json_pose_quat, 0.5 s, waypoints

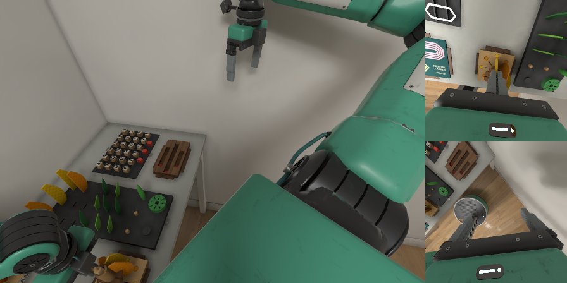R 410 -527 402, 0 0 -100, 0 -100 0, 110. L 390 58 119, 0 0 -100, 53 -85 0, 2. Base. Camera 109 -62 655, 47 -52 -71, -74 -67 0
{"right": {"position": [0.410, -0.527, 0.402], "rotation": [0.001, -1.000, 0.000, 0.001], "gripper": 0.110}, "left": {"position": [0.390, 0.058, 0.119], "rotation": [0.000, 0.962, 0.274, -0.001], "gripper": 0.002}, "base": [0.000, 0.000, 0.000]}

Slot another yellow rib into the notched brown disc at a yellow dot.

{"right": {"rotation": [0.000, -1.000, 0.000, 0.001]}, "left": {"rotation": [0.002, 0.962, 0.274, -0.002], "gripper": 0.017}}
